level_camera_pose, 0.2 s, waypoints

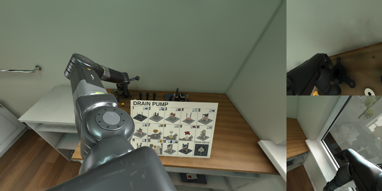R 499 176 -88, 0 100 0, 91 0 42, 96, tips 15 -12 123, 21 106 124, 4 106 125, -13 107 122, -28 104 102. L -150 591 721, 0 100 0, 37 0 -93, 28, tips 16 -17 106, 16 -77 107, 6 -43 74, -10 -40 66, -21 -39 60. Base. Head 65 41. Camera 1485, 0 65 76, 100 0 0
R625544228500600500591500542096t500500500i500500500m500500500r500500500l500500500 L462648430500600500537500407028t500500500i500500500m500500500r500500500l500500500 B500500500 E500500

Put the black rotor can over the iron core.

L463652430500600500537500407028r500500499
